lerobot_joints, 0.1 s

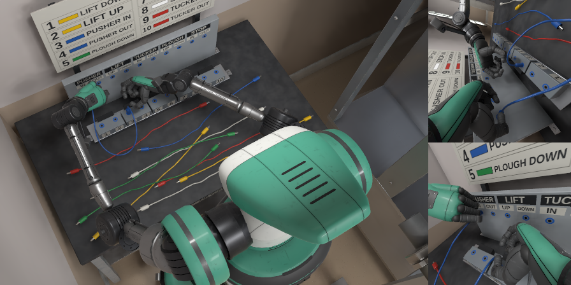R joints 47 5 -45 60 60 -39 29, 600 119 107, -12 73 -67, 98 17 1, 10, tips 17 29 107, 18 64 108, 6 43 74, -10 41 66, -22 39 59. L joints 40 22 -10 75 59 -70 -101, 650 222 153, 67 5 -74, -2 100 5, 11, tips 17 -29 107, 17 -66 108, 7 -43 73, -10 -40 65, -21 -39 58. Torso joints 359. Base. Camera -141 326 1492, 31 -26 -91, -51 -86 7
{"right_j1.pos": 47.4, "right_j2.pos": 4.9, "right_j3.pos": -45.2, "right_j4.pos": 59.9, "right_j5.pos": 60.2, "right_j6.pos": -39.5, "right_j7.pos": 29.2, "right_grip.pos": 10, "right_thumb_x.pos": 16.8, "right_thumb_y.pos": 28.7, "right_thumb_z.pos": 107.0, "right_index_x.pos": 17.6, "right_index_y.pos": 64.0, "right_index_z.pos": 107.7, "right_middle_x.pos": 6.3, "right_middle_y.pos": 43.3, "right_middle_z.pos": 74.0, "right_ring_x.pos": -10.0, "right_ring_y.pos": 40.6, "right_ring_z.pos": 65.6, "right_little_x.pos": -21.7, "right_little_y.pos": 38.9, "right_little_z.pos": 59.3, "left_j1.pos": 39.9, "left_j2.pos": 21.9, "left_j3.pos": -10.4, "left_j4.pos": 74.6, "left_j5.pos": 59.0, "left_j6.pos": -70.3, "left_j7.pos": -100.8, "left_grip.pos": 11, "left_thumb_x.pos": 17.2, "left_thumb_y.pos": -28.5, "left_thumb_z.pos": 106.6, "left_index_x.pos": 17.4, "left_index_y.pos": -65.6, "left_index_z.pos": 107.6, "left_middle_x.pos": 6.7, "left_middle_y.pos": -43.4, "left_middle_z.pos": 73.1, "left_ring_x.pos": -10.1, "left_ring_y.pos": -40.3, "left_ring_z.pos": 65.2, "left_little_x.pos": -21.5, "left_little_y.pos": -39.3, "left_little_z.pos": 58.5, "t1.pos": 359.3, "forward.pos": 0.0, "left.pos": 0.0, "turn_left.pos": 0.0}

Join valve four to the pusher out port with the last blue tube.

{"right_j1.pos": 47.9, "right_j2.pos": 9.1, "right_j3.pos": -44.1, "right_j4.pos": 70.5, "right_j5.pos": 56.8, "right_j6.pos": -45.8, "right_j7.pos": 37.3, "right_grip.pos": 10, "right_thumb_x.pos": 17.0, "right_thumb_y.pos": 29.1, "right_thumb_z.pos": 106.6, "right_index_x.pos": 17.6, "right_index_y.pos": 63.9, "right_index_z.pos": 108.2, "right_middle_x.pos": 6.3, "right_middle_y.pos": 43.8, "right_middle_z.pos": 73.6, "right_ring_x.pos": -10.1, "right_ring_y.pos": 40.7, "right_ring_z.pos": 65.8, "right_little_x.pos": -21.5, "right_little_y.pos": 38.6, "right_little_z.pos": 59.4, "left_j1.pos": 37.9, "left_j2.pos": 23.1, "left_j3.pos": -9.9, "left_j4.pos": 79.8, "left_j5.pos": 58.6, "left_j6.pos": -71.8, "left_j7.pos": -97.4, "left_grip.pos": 11, "left_thumb_x.pos": 17.5, "left_thumb_y.pos": -29.2, "left_thumb_z.pos": 106.7, "left_index_x.pos": 17.1, "left_index_y.pos": -65.3, "left_index_z.pos": 108.1, "left_middle_x.pos": 5.7, "left_middle_y.pos": -43.3, "left_middle_z.pos": 74.4, "left_ring_x.pos": -10.2, "left_ring_y.pos": -39.7, "left_ring_z.pos": 65.7, "left_little_x.pos": -21.1, "left_little_y.pos": -39.4, "left_little_z.pos": 58.4, "t1.pos": 359.4, "forward.pos": 0.1, "left.pos": 0.0, "turn_left.pos": 0.0}
